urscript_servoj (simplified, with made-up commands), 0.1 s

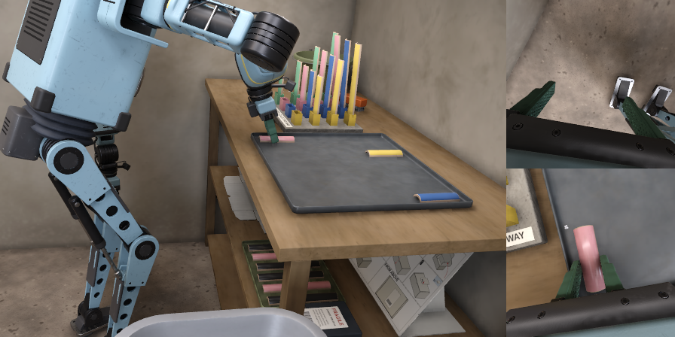R joints 93 75 -103 134 44 -73 97, 373 -352 840, 30 -16 -94, -45 -89 0, 31. L joints 40 28 -115 48 -161 16 -86, 142 322 378, 1 0 -100, 1 -100 0, 110. Torso joints 448. Base. Camera -475 -1332 1287, 58 72 -39, 80 -60 7
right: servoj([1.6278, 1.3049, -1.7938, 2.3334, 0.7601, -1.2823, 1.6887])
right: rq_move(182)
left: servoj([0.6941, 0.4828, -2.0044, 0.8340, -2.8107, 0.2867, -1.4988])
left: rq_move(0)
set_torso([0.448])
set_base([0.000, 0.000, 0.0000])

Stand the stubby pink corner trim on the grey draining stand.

right: servoj([1.6249, 1.3031, -1.7972, 2.3276, 0.7591, -1.2833, 1.6879])
right: rq_move(253)
left: servoj([0.6957, 0.4844, -2.0041, 0.8384, -2.8112, 0.2898, -1.4987])
set_base([0.000, 0.000, 0.0001])
